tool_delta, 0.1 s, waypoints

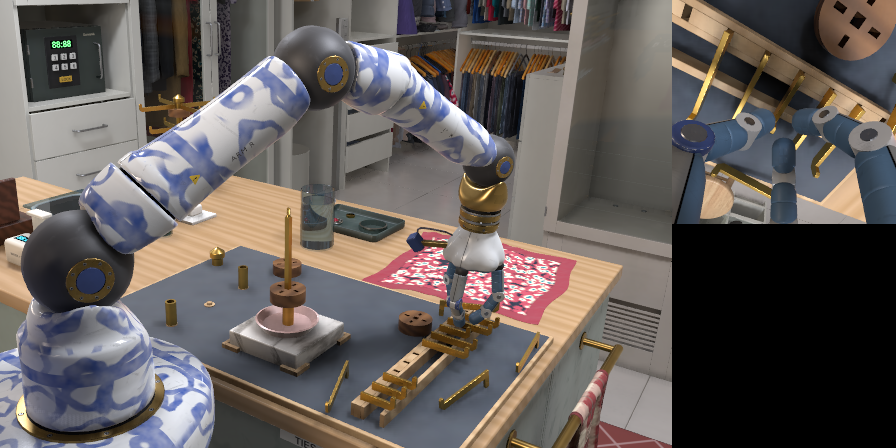R 216 501 1004, -4 100 4, 55 -1 83, 15, tips 0 -16 146, 13 8 146, -13 7 146. Base. Camera 572, 1 34 94, 100 -3 0

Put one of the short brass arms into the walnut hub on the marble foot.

R499498515499500501501t500500500i501501500m500500500 B500500500
